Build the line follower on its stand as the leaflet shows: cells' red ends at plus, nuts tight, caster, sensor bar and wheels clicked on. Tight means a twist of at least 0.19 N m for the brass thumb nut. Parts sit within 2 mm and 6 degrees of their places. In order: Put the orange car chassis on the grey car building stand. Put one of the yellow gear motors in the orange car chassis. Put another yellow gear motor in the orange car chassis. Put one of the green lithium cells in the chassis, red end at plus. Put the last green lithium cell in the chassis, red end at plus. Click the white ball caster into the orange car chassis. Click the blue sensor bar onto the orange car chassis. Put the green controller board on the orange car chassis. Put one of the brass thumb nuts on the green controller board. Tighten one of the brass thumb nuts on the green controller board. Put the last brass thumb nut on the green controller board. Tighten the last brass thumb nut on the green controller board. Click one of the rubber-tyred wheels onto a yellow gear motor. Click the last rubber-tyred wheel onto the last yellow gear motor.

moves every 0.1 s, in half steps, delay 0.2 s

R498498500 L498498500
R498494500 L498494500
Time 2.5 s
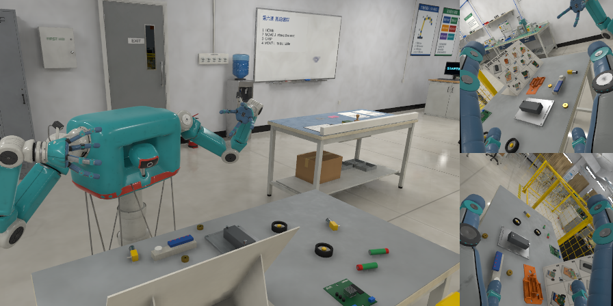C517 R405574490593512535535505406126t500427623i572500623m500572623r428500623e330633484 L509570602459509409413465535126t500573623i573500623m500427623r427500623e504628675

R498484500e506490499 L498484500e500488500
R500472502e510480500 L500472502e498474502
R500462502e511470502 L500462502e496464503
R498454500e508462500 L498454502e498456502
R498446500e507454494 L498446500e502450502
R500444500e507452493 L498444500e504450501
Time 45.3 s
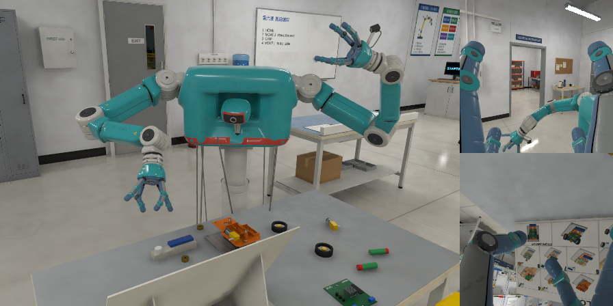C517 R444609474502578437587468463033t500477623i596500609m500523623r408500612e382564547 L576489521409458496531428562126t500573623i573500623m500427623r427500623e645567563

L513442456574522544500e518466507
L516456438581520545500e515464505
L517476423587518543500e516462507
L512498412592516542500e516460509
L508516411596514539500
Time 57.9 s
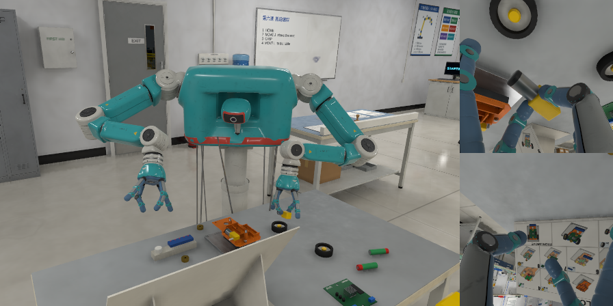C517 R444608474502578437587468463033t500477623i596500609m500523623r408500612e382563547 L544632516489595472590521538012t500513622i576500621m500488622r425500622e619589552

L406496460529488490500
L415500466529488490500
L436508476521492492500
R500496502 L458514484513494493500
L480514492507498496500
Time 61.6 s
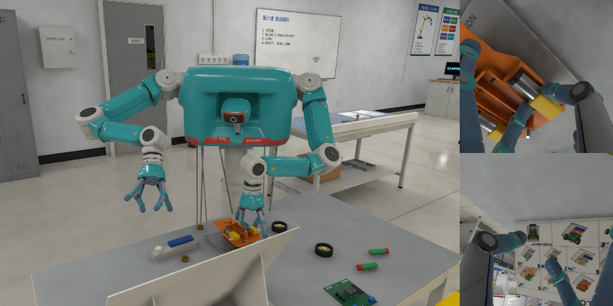C517 R444608474502578437587468463033t500477623i596500609m500523623r408500612e382563547 L520641507499600497584502555018t500517622i576500621m500485622r425500622e586591539

Lt500505501i515500491m500492501r488500493
Li512500492m500497501r490500493
Li509500493r491500493
Li506500495m500501500r492500494
hold
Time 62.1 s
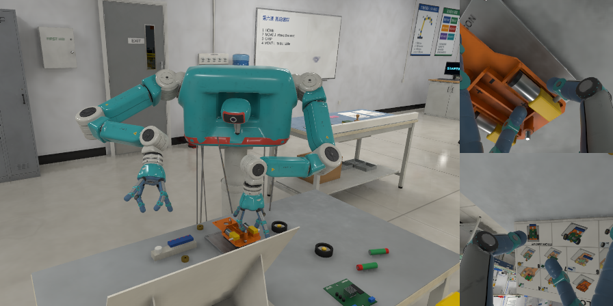C517 R444608474502578437587468463033t500477623i596500609m500523623r408500612e382563547 L520641507499600498584502555035t500524623i593500611m500476624r408500612e586591539

L500490502
L500480502i501500499r499500499
L510466498494500501500
L523456493487502505500
L548456486473506510500
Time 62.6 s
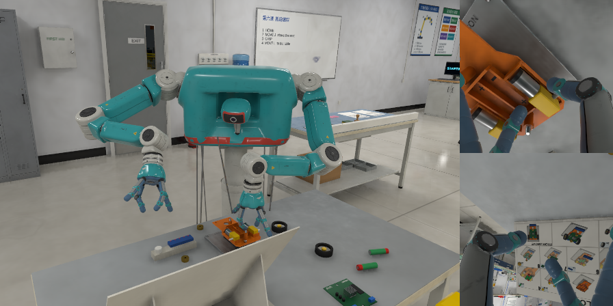C517 R444608474502578437587468463033t500477623i596500609m500523623r408500612e382563547 L521637506499600496584503555034t500524623i596500609m500476623r405500609e588590538

L571462479460508512500t500501500m500499500r498500498
L590468473448510513500
L602474469443510512500t500503500m500497500
L610478467450510506500t500505500m500495500
L613482464459510498500t500502500m500498500e607462554
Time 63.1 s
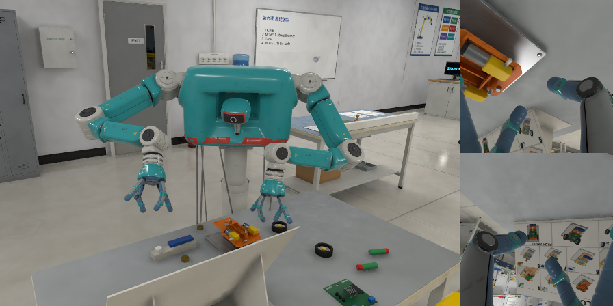C517 R444608474502578437587468463033t500477623i596500609m500523623r408500612e382563547 L541628499487590459586531542037t500525623i596500609m500475623r405500610e615588547

L615488462473508487500t500509500m500491500
L616494460485506479500t500503500m500497500
L618500457499506476500t500509500m500490500
L618508457512508477500t500503500m500498500
L619518455529508480500t500509500m500490500
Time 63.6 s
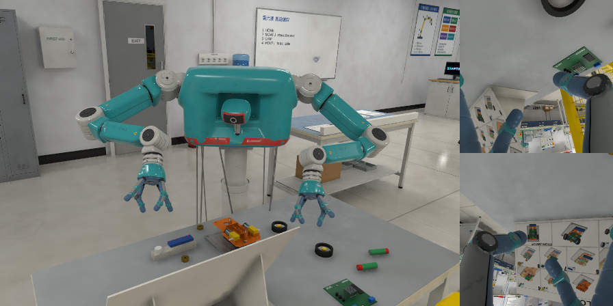C517 R444608474502578437587468463033t500477623i596500609m500523623r408500612e382564547 L575627487495582443593525527055t500535623i596500609m500466623r405500610e637575557

L617526455546510484500t500512500m500487500
L608528459551510490500
L597526464550510494500
L572520475540508498500
L545510482528504498500
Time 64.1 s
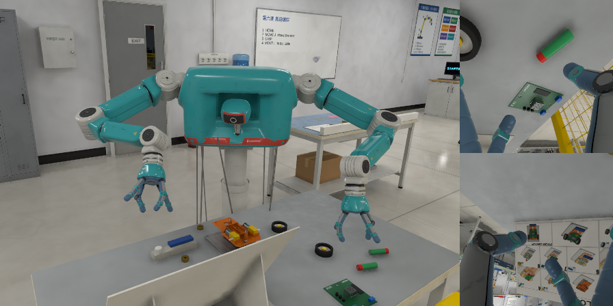C517 R444608474502578437587468463033t500477623i596500609m500523623r408500612e382564547 L602634477501597476597505525080t500547623i596500609m500454624r405500610e639562549

L523504493514502499500
L506500499504502499500
hold
L500496502
hold
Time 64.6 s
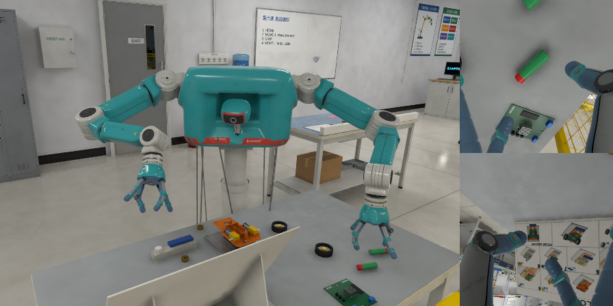C517 R444608474502578437587468463033t500477623i596500609m500523623r408500612e382564547 L608636475501599489597501522081t500547623i596500609m500453623r405500610e636561544

hold
L500508502
L499524504
L497544505
L497556505
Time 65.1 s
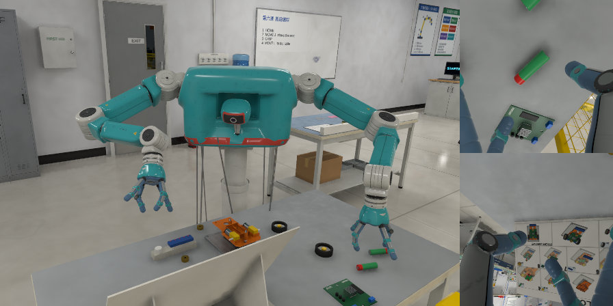C517 R444608474502578437587468463033t500477623i596500609m500523623r408500612e382564547 L608640475501599489597501522081t500547623i596500609m500453623r405500610e635563544

L499554504
L499544504
L498530502
L500518502
hold
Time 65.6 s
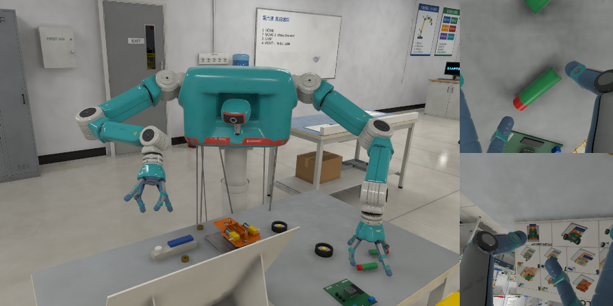C517 R444608474502578437587468463033t500477623i596500609m500523623r408500612e382564547 L608652476501599489597501522081t500547623i596500609m500453623r405500610e630570544

hold
Lt500496500m500504500r499500499
Lt500488500m500512500
Lt500488500
L500498502t500488500m500512500
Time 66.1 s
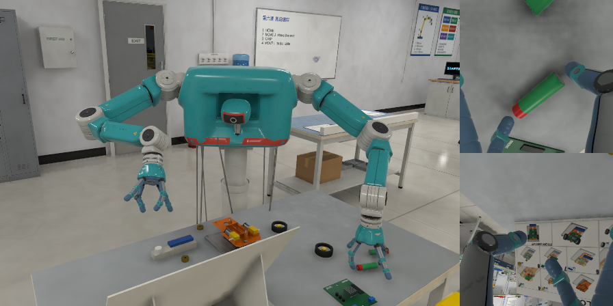C517 R444608474502578437587468463033t500477623i596500609m500523623r408500612e382564547 L608654476501599489597501522074t500543623i596500609m500456624r405500610e630570544

Lt500495499m500508498
Lt500482494i496500503m500527491r501500500
Lt500469486i495500504m500543477r503500502
Lt500465482i495500504m500547471r505500504
Lt500465482i495500504m500547472r504500503
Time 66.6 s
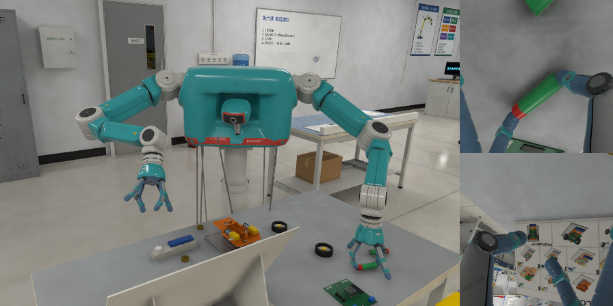C517 R444608474502578437587468463033t500477623i596500609m500523623r408500612e382564547 L608654476501599489597501522058t500535623i593500611m500464623r408500613e630570544

Lt500466483i495500504m500546473r503500502
Li494500504m500546474r502500501
L500496500t500467484i494500504
Li494500504r499500499
Li494500503m500545475
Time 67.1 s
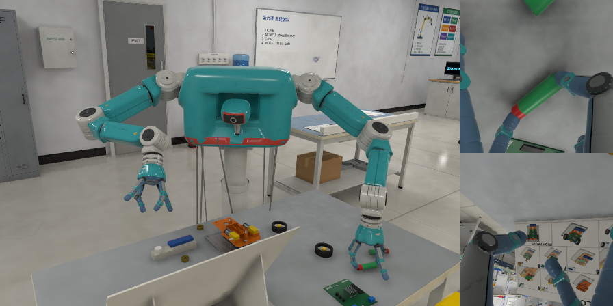C517 R444608474502578437587468463033t500477623i596500609m500523623r408500612e382564547 L608654476501599489597501522057t500534622i585500617m500464622r418500619e630570544

L500488502i494500503r497500498
L498476502i494500503
L493458504496502499500
L481444506490506500500i496500502
L458436515480514500500
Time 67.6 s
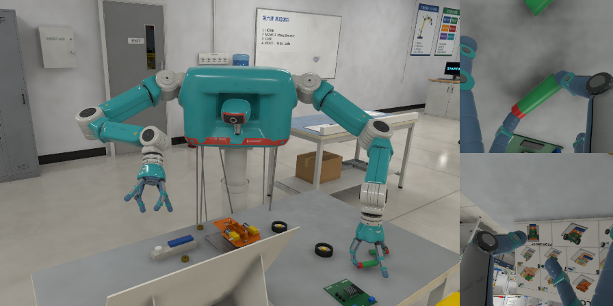C517 R444608474502578437587468463033t500477623i596500609m500523623r408500612e382564547 L607649476501599488598501522057t500534622i578500621m500464622r418500620e632568545

L435434524469524498500
L413434532458532494500
L395438536451534492500
L385444538455536491500
L383454538461538490500
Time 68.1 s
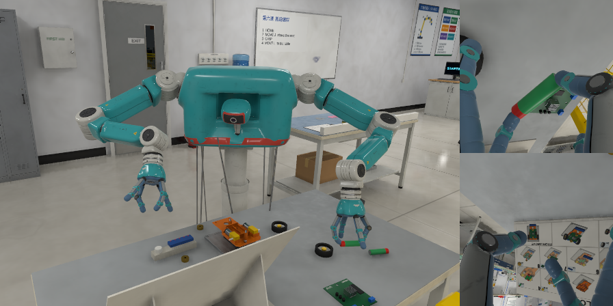C517 R444608474502578437587468463033t500477623i596500609m500523623r408500612e382564547 L585631483498589454600499495057t500534622i575500622m500464622r418500619e640565552

L381468537474540491500
L379482537486540493500
L377490536494540493500
L377494536501540494500
L383498534510540490500e428506439
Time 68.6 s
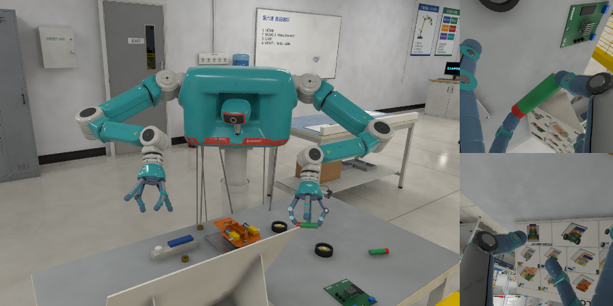C517 R444608474502578437587468463033t500477623i596500609m500523623r408500612e382564547 L552626492485580443591489460057t500534622i575500622m500464622r418500619e631573547

L386502532519540484500
L388506529530538479500
L392508528540536475500
L397510527542536477500
L407512525539534482500
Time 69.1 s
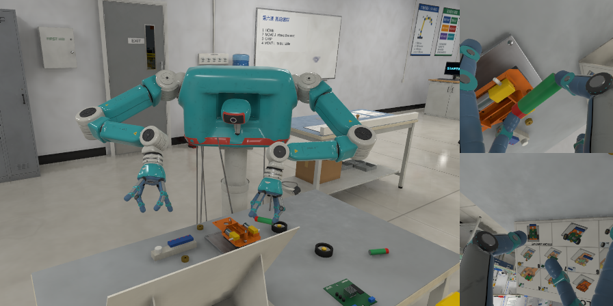C517 R444608474502578437587468463033t500477623i596500609m500523623r408500612e382564547 L525628500483593467572489431057t500534622i575500622m500464622r418500619e606572528

L429516523532526487500
L452520516523518491500
L475520509
L491514504502502500500
L500506502
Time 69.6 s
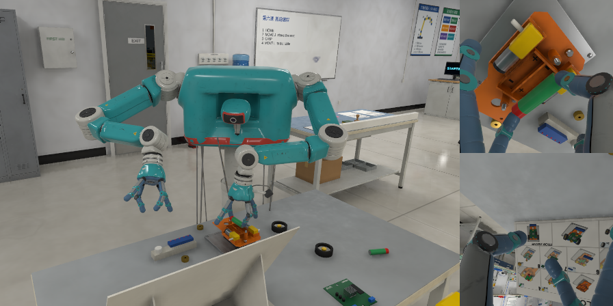C517 R444608474502578437587468463033t500477623i596500609m500523623r408500612e382564547 L508634505490599494554501416057t500534622i575500622m500464622r417500619e584570523

hold
hold
hold
L500498502502500502500
L498502502507500505500
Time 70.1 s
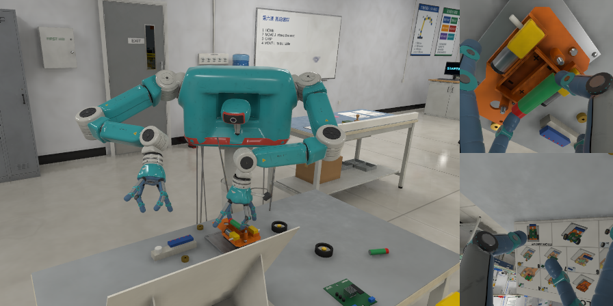C517 R444608474502578437587468463033t500477623i596500609m500523623r408500612e382564547 L508635505489599495554501416057t500534622i575500622m500464622r417500619e584571523

L498506502511500506500
L500508502
L500508502504502501500
L500504500
L502498498
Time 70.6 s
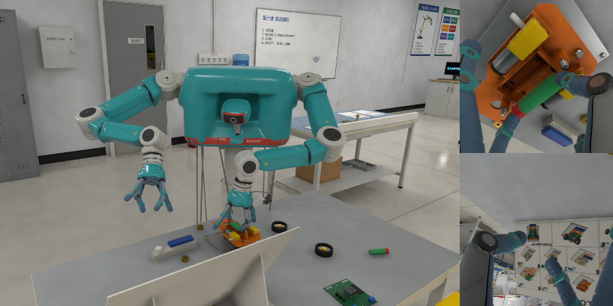C517 R444608474502578437587468463033t500477623i596500609m500523623r408500612e382564547 L508637505487599501554508416057t500534622i575500622m500464622r417500619e584573524

L502496500
hold
L498500502496500499500
L499502504493500495500
L499502504493500495500
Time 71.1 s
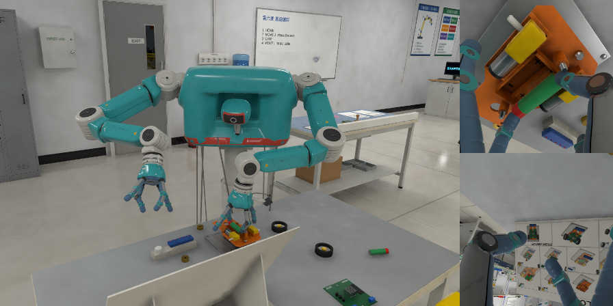C517 R444608474502578437587468463033t500477623i596500609m500523623r408500612e382564547 L508638505487599500554507416057t500534622i575500622m500464622r417500619e584573524

L498502502495500497500
hold
L500498502
hold
hold
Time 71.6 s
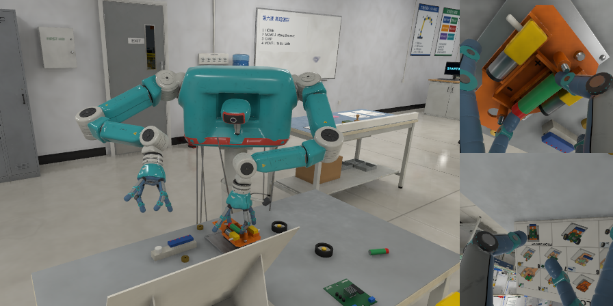C517 R444608474502578437587468463033t500477623i596500609m500523623r408500612e382564547 L508639505489599497554503416057t500534622i575500622m500464622r417500619e583573524

hold
Lt500472487m500540481r499500499
Lt500487496m500519495r499500500
Lt500501500m500500501
Lt500502500m500499500r499500499
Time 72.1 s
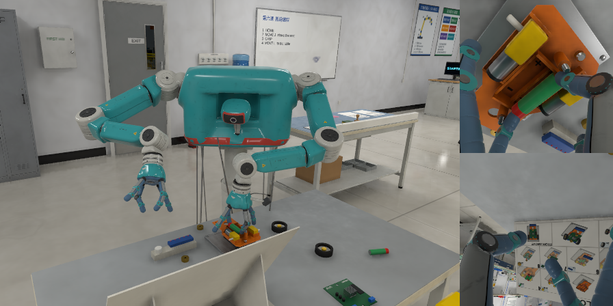C517 R444608474502578437587468463033t500477623i596500609m500523623r408500612e382564547 L508639505489599497554503416058t500535622i575500622m500463623r418500619e583573524

Lt500503500m500498500
Lt500503500m500497499r501500501
Lt500509500i509500496m500492499r495500497
Lt500511501i514500492m500491500r491500493
Lt500511500i514500492m500490500r490500493
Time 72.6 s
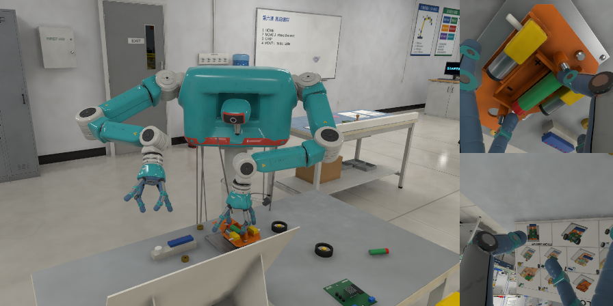C517 R444608474502578437587468463033t500477623i596500609m500523623r408500612e382564547 L508639505489599497554503416065t500538622i577500621m500460623r416500618e583573524

Lt500509500i510500493m500492500r494500496
Lt500506500i509500493m500493500r495500496
Li504500496
Lt500499500i505500496m500500501r495500496
L501492504t500492500i503500497m500510500r498500498
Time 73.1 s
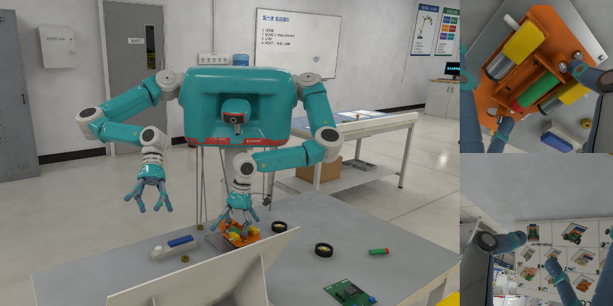C517 R444608474502578437587468463033t500477623i596500609m500523623r408500612e382564547 L508639505489599497554503416086t500551623i592500612m500452623r407500612e583573524

L503482504t500484499i501500499m500521498r501500500
L513470501496496501500t500477497i497500502m500531493r504500503
L525460501490492502500t500501500i503500497m500494500r498500498
L549458498481486506500t500509501i506500494r494500495
L575464497471480510500i508500493m500480503r491500493
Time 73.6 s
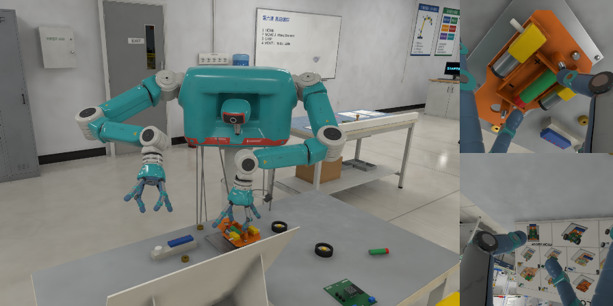C517 R444608474502578437587468463033t500477623i596500609m500523623r408500612e382564547 L512633505488599491557500418054t500537622i590500614m500469621r410500614e587571523

L601472495464472514500
L618478496459468517500r497500497
L622482495461468518500
L622484495467468517500t500501500m500499500r498500498
L621488493474468512500m500499500
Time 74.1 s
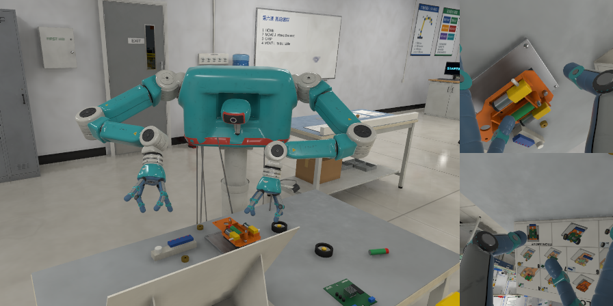C517 R444608474502578437587468463033t500477623i596500609m500523623r408500612e382564547 L537627503482589459576486437077t500545623i595500610m500455623r405500610e618571534

L621492493483468508500t500502500m500498500
L621494491492466502500t500501500i502500498
L620496489498466498500t500501500
L620498489504466499500
L621502491511468502500
